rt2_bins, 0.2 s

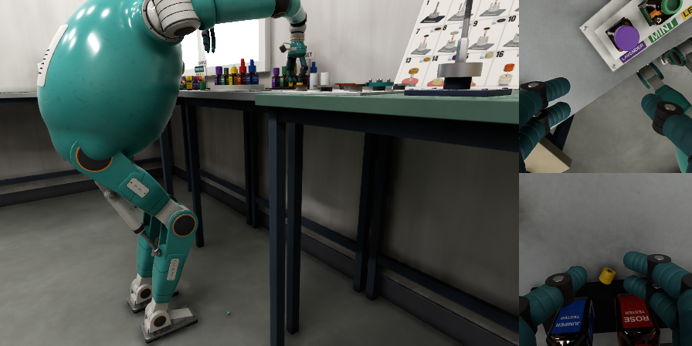R 654 -86 904, -1 0 -100, 5 100 0, 30, tips 0 -24 145, 12 23 147, -12 23 147. L 380 170 1037, 0 0 -100, -64 -77 0, 60, tips 0 40 146, 12 -37 147, -12 -38 147. Base. Camera -270 -1100 883, 56 78 -28, 81 -58 -2

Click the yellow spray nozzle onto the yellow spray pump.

0 133 127 122 128 126 137 207 128 132 127 128 125 127 128 125 127 128 128 128 128 128 128 133 128 128 128 128 128 128 128 128 128 128 128 128
